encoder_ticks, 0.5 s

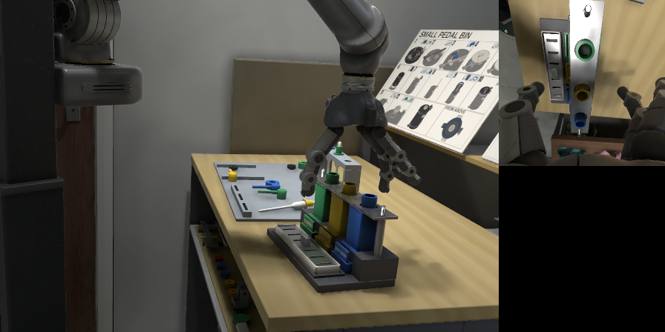R joints 70 45 11 92 -24 51 -45, 343 -536 969, 1 -1 -100, 92 -40 2, 138, tips 0 -83 176, 30 124 157, 0 78 178, -30 125 157. Torso joints 866. Base. Camera -450 -1146 1234, 64 73 -24, 76 -65 6
2843,2558,2168,3089,1778,2625,1538,138,0,-83,176,30,124,157,0,78,178,-30,125,157,866,0,0,2048

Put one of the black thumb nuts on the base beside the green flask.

2753,2444,2173,3254,1803,2569,1657,104,0,-69,176,30,124,157,0,57,178,-30,125,157,866,0,0,2048
